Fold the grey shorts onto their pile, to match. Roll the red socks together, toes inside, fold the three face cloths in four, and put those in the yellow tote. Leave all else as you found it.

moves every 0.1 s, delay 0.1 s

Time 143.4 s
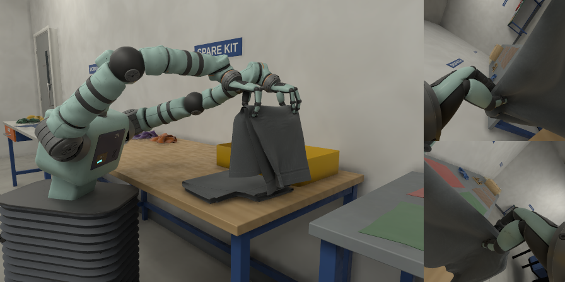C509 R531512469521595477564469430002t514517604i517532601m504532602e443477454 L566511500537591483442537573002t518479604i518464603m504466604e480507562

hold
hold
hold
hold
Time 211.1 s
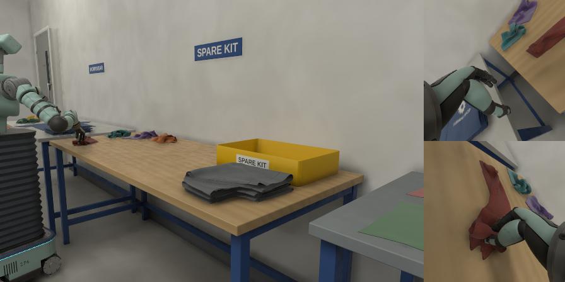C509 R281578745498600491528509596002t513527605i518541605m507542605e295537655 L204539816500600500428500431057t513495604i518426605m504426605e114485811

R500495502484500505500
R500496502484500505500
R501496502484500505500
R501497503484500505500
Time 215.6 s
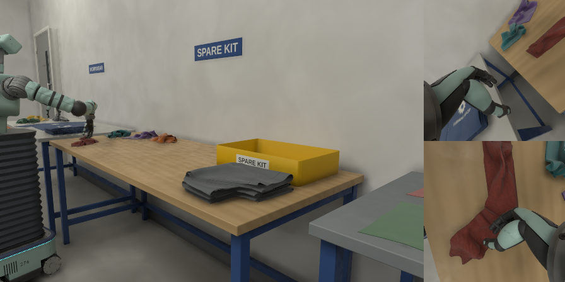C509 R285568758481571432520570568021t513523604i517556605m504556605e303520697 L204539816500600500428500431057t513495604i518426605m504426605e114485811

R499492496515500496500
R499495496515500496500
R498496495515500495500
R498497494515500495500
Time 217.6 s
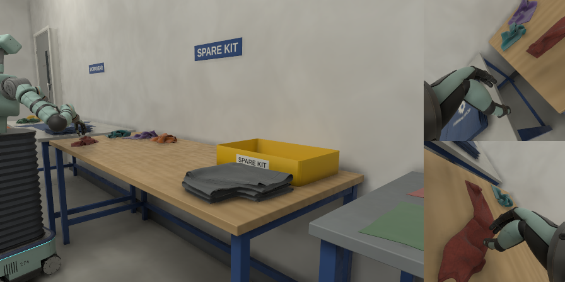C509 R282564748504599513527486595021t513523604i517556605m504556605e295536650 L204539816500600500428500431057t513495604i518426605m504426605e114485811

Lt546454482i503466487m500468496
Lt533439467i503467482m500455484
Lt498437461i503477484m500461480
Lt485458472i502487488
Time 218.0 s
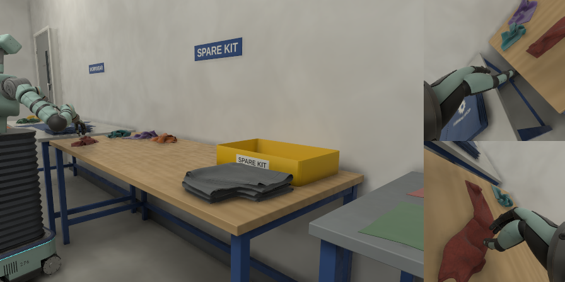C509 R282564748504599513527486595021t513523604i517556605m504556605e295536650 L204539816500600500428500431048t562455590i520394594m503395602e114485811

Lt488483489i501496496m500494495
Lt494497500i501502503m500508506
Lt496506508i501508508m500544519
Lt490511512i502518514m501582500
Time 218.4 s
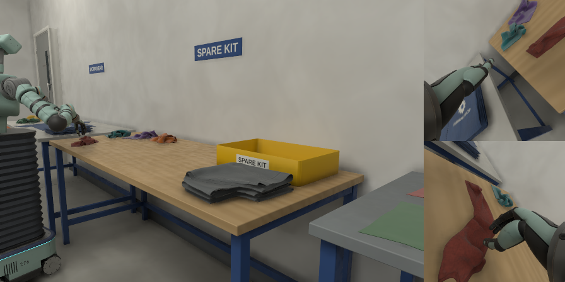C509 R282564748504599513527486595021t513523604i517556605m504556605e295536650 L204539816500600500428500431022t550416566i523383586m503379593e114485811

Lt483516512i502520513m501580464
Lt482513508i501513508m501549452
Lt487507502i500510504
Lt495504501i500505502
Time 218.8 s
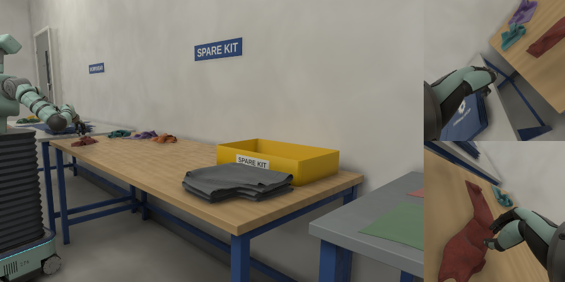C509 R282564748504599513527486595021t513523604i517556605m504556605e295536650 L204539816500600500428500431000t531431579i524403600m504466564e114485811

Lt499503501m500500494
Rt500496500i500503500m500503500 L500499498m500500495
R500499499t500491500i500509500m500509500 L502500492500503499500t500502500
R500499498t500486500i500514500m500514500 L504501485501506499500
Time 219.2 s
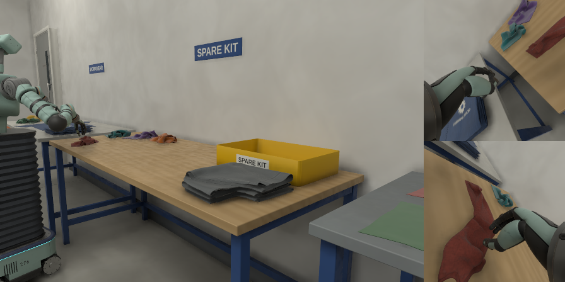C509 R282564748504599513527486595022t513522604i517557605m504557605e295536650 L204540816500600500428500431000t528434579i524407602m505467555e114485811

R500499497499500500500t500485500i500515500m500515500 L506503476502510498500
R499500496 L508505470501513497500
R499500496498500501500 L510506468501514497500
R500500496 L511507469501514497500
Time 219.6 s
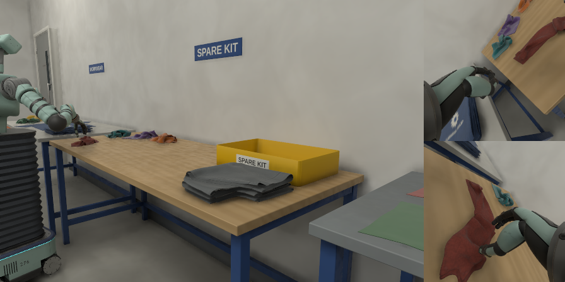C509 R282564747504599512527488595054t513506604i517573605m504573606e295535649 L208542805504600502417504444000t528435579i524407602m505467554e115488812

R500501497499500500500 L512507470501514497500
R499501497498500500500 L513507472501513497500
R499501497 L514507474501513497500
R499500497499500501500 L516508476501514497500
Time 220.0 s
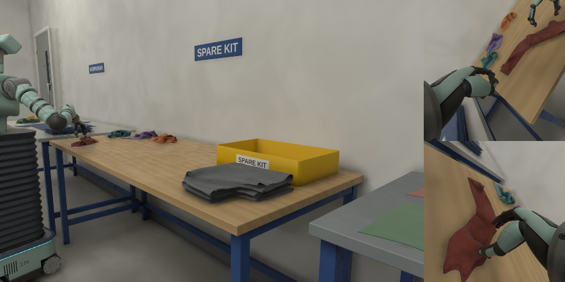C509 R282565746503600509527490596057t513505604i517574605m504574605e295535649 L213545794508600503409508460000t528435579i524407602m505467553e120495813

R499501496498500501500 L518508478501514497500
R499502496 L518509478500514498500
R499502497499500500500 L518509478500514498500
R499502497498500500500 L519509478500514497500
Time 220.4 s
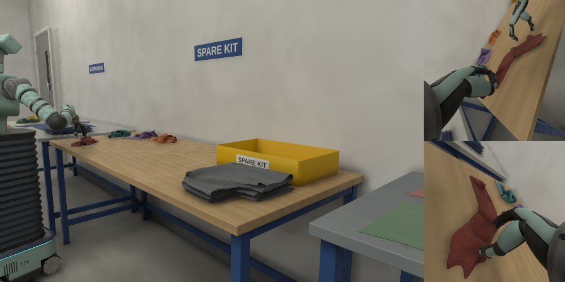C509 R282566745502600507527493596057t513505604i517574605m504574605e296534648 L222550783512599502402512483000t528435579i524407602m505467553e128502814

R498502497 L518510479500514497500
R498502498499500501500 L517510479500514498500
R498503498498500501500 L517509480500514498500e521507500
R499504498 L517510481499514497500e520506499
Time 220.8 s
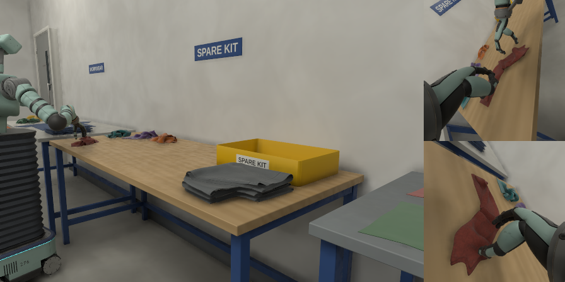C509 R282568744501600504527495596057t513505604i517574605m504574605e295534648 L230555773515599499401515504000t528435579i524407602m505467553e137509814

R500504498499500500500 L516511482499514497500
R499504498498500500500 L515510482500513498500
R499505499 L516510484500509498500
R499507500 L518511486500506499500
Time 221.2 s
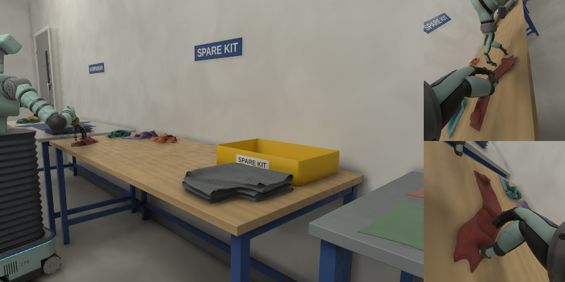C509 R282571743501600502527498596057t513505604i517574605m504574605e295535648 L238560766518598496405518524000t528435579i524407602m505467553e146511814

R499509499 L521512490
R499510499 L523512493
R499510500 L519510495
R499509500 L513507497
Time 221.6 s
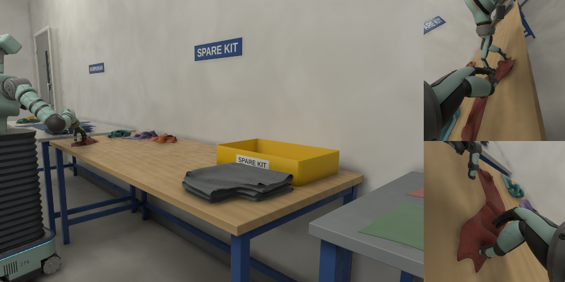C509 R282575743501600502527498596057t513505604i517574605m504574605e294537648 L248566762518598495406518527000t528435579i524407602m505467553e156516811

R499508499 L506503499
R498506499 L501501500
R499503500
R499502500
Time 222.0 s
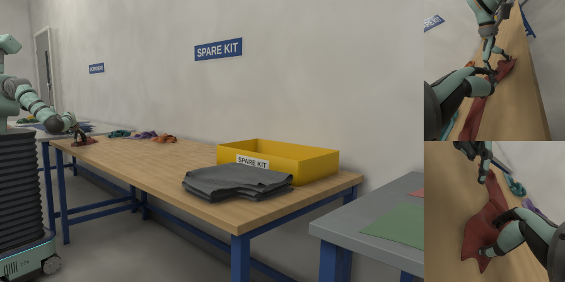C509 R282579743501600502527498596057t513505604i517574605m504574605e292538647 L251568761518598495406519527000t528435579i524407602m505467553e159518809

hold
L500499500
hold
Ri501500500
Rm499500500
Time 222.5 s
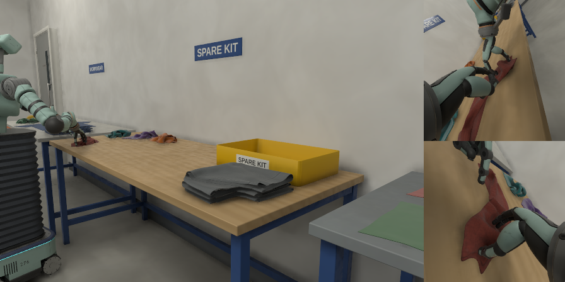C509 R282579743501600502527498596057t513504604i518574605m504574605e292538647 L251568761518598495406519527000t528435579i524407602m505467553e160518809

hold
L498499500
hold
Rt500500501i500500501
L499498500
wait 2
Rt500502499i500498499m500495500
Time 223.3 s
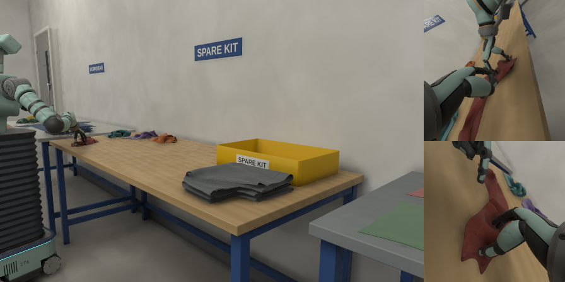C509 R282579743501600502527498596057t512505605i518574606m503574605e292538648 L250568762518598495406519527000t528435579i524407602m505467553e159518809

hold
Ri500497499
R499502499t500505500i500495500m500495500
R499502500499500501500t500506500i500494500
Rt500507500i500494500m500495500
Ri500495500m500495500
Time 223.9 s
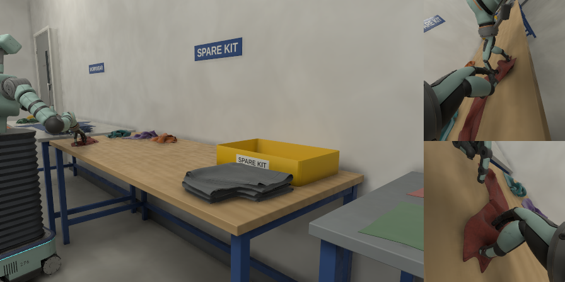C509 R282579743501600502527498596051t512506604i518570605m503569605e292538648 L250568762518598495406519527000t528435579i524407602m505467553e159518809

Rt501505500i500495500
R500502499t501505500m500496500
R500502500t500505500i500495500m500496500
hold
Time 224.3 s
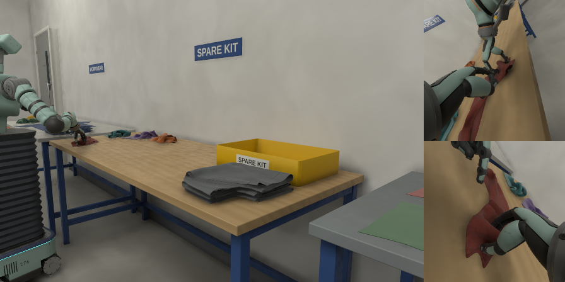C509 R282579743500600501527499596039t513512604i517565605m503564605e292538648 L250568762518598495406519527000t528435579i524407602m505467553e159518809

R499502500t500504500i500496500m500496500
R500502500t500504500i500496500
R500502501i500496500m500496500
R500502501t500504500i500496500
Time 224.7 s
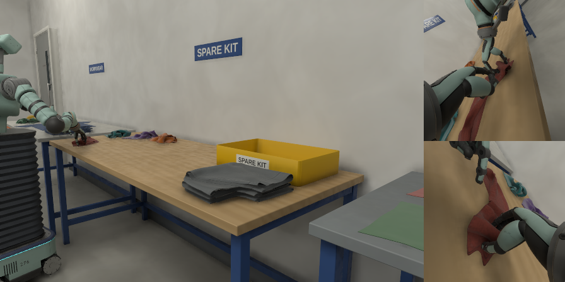C509 R282579744500600501527499596034t512515604i517562605m503561604e292538649 L250568762518598495406519527000t528435579i524407602m505467553e159518809

R500502501499500500500t500504500i500496500m500497501
R500502501i500496500m500497501
R500502502t500504500i500496500m500496500
R500502502t500504500i500496500m500496500
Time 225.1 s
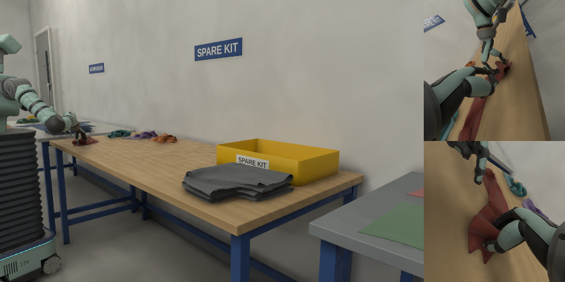C509 R282579745500600501527499596026t512518604i517557605m503557605e292539650 L250568762518598495406519527000t528435579i524407602m505467553e159518809

R500502502t501504500i500496500m500496500
R500501502t501504500m500496500
Rt500505500i500497501m500496501
Rt500505500i500497501m500496501
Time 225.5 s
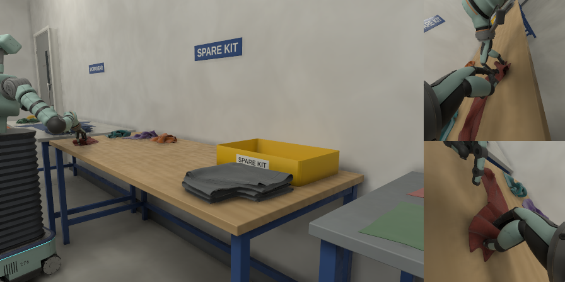C509 R283579746500600501527499596018t513522604i517553605m503552605e293539651 L250568762518598495406519527000t528435579i524407602m505467553e159518809

Rt500505500i500496500m500496500
R500502499t500505500i500494500m500495500
Rt500505500i501494500m500495500
Rt500505500i500495500m500495500
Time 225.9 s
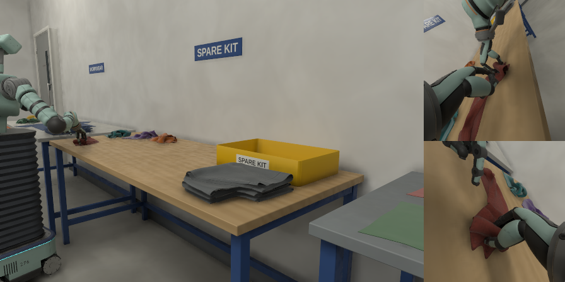C509 R283579747500600501527499596009t513526605i517548606m503547605e293539651 L250568762518598495406519527000t528435579i524407602m505467553e159518809

Rt500506500i500493499m500494500
Rt500507500i500493499m501494500
Rt500503499i500493498m501499499
Rt501513496i499492497m501495498
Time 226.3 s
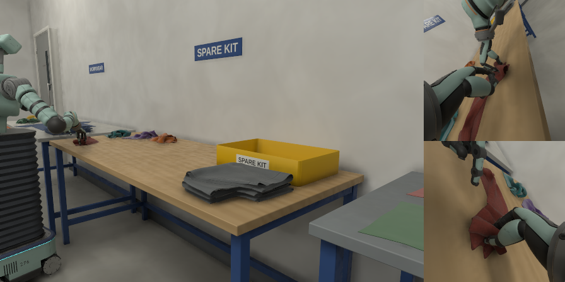C509 R283578747500600501527499596005t513527606i518544606m503544606e293539651 L250568762518598495406519527000t528435579i524407602m505467553e159518809

Rt501523492i498487495m500492496
Rt502530488i498484492m500489495
hold
Rm502491496
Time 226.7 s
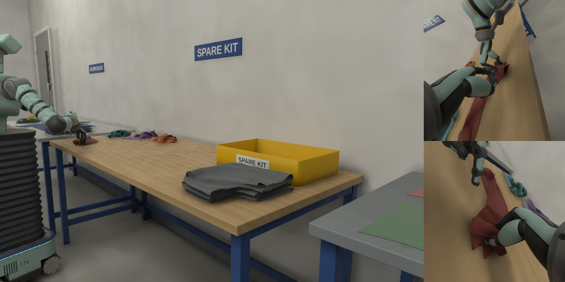C509 R283579746500600501527499596003t512527606i516543606m501542605e293539651 L250568762518598495406519527000t528435579i524407602m505467553e159518809

R499502500499501500500i499483492
R499500500496501501500
R500498501492500503500
R500495502488500504500
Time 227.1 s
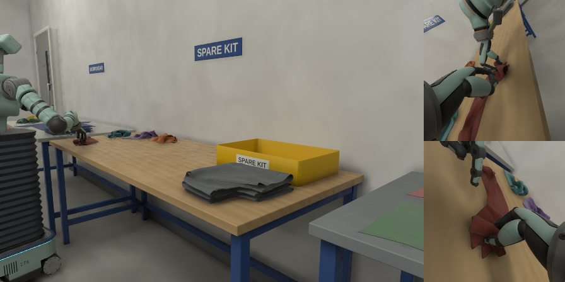C509 R283578746500600498528502596003t513527606i518543606m502542606e293539653 L250568761518598495406519527000t528435579i524407602m505467553e159518809

R500493503486500504500
R500493503485500504500
R500493503485500504500
R499494503485500504500
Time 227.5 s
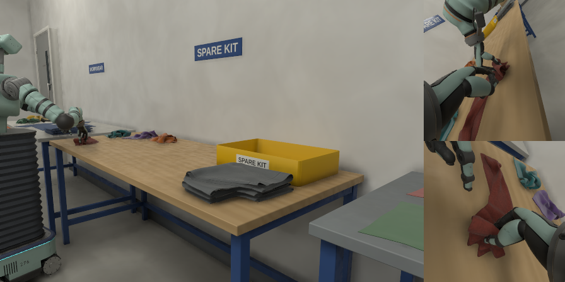C509 R283577747493597476527525593003t513527606i518543606m502542606e298535663 L250568762518598495406519527000t528435579i524407602m505467553e159518809

R500495503485500504500
R501496503485500505500e504492528
R500496504485500505500
R500497504486500504500
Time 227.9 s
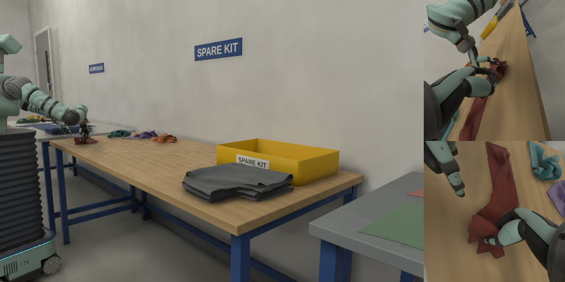C509 R283575748488589457525545586002t513527606i518543606m502541606e301531675 L250568762518598495406519527000t528435579i524407602m505467553e159518809

R501498504486500504500
R500498504485500504500
R500498504485500504500
R501499505486500504500
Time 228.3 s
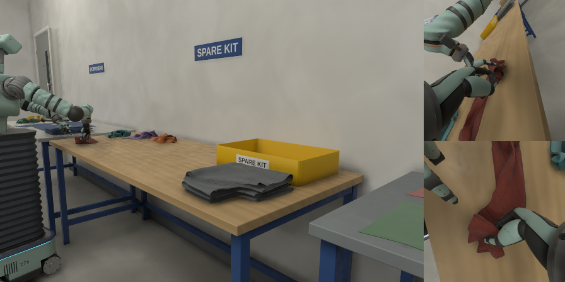C509 R284574749482575436521567572002t513527606i518543606m502541606e302526686 L250568762518598495406519527000t528435579i524407602m505467553e159518809

R501501505486500504500
R501501506486500504500
R501501506487500504500
R501501505489499503500
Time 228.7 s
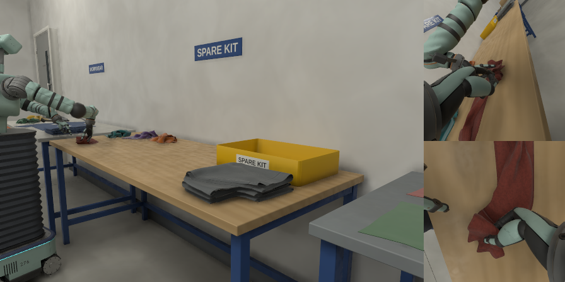C509 R284575751477558422516582555002t513527606i518543606m502541605e301522698 L250568762518598495406519527000t528435579i524407602m505467553e159518809

R500500503493499501500
R499499501497500500500
hold
hold
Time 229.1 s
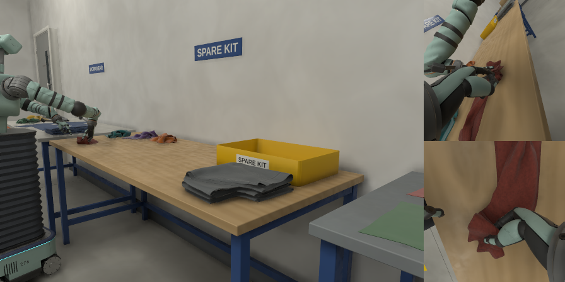C509 R284575753476550416514587548002t513527606i518543606m502541605e298520705 L250568762518598495406519527000t528435579i524407602m505467553e159518809

hold
hold
R499499500
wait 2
L508497499
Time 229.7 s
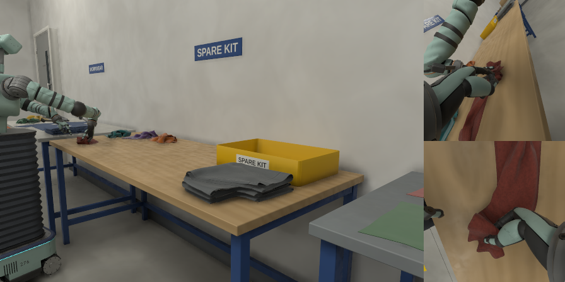C509 R284575753476550417514587548002t513527606i518543606m502541605e298520705 L250568762518598495406519527000t528435579i524407602m505467553e159518809

L517495500
L523494501
L526495500
L520498499
